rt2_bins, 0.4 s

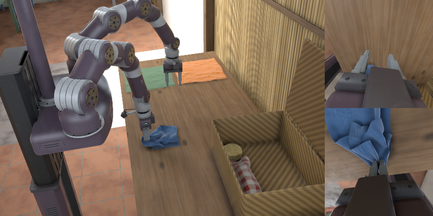R 273 163 48, 0 0 -100, 1 -100 0, 9. L 464 430 160, -1 -1 -100, 98 -18 -1, 54. Base. Camera 204 -1091 1011, 10 83 -54, 98 -17 -8

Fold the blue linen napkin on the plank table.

0 125 128 125 128 128 128 241 128 128 128 128 128 128 107 128 128 128
